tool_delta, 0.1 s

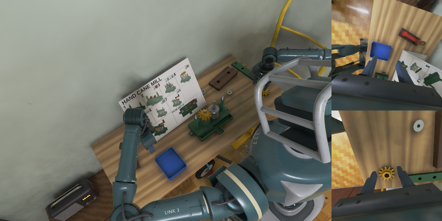R 380 962 780, 0 100 -1, -65 1 76, 56. L -183 797 386, 0 100 0, -60 0 80, 52. Base. Camera 1053, -11 82 56, 99 14 0

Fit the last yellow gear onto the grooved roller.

R464492518499499505500 L500500500
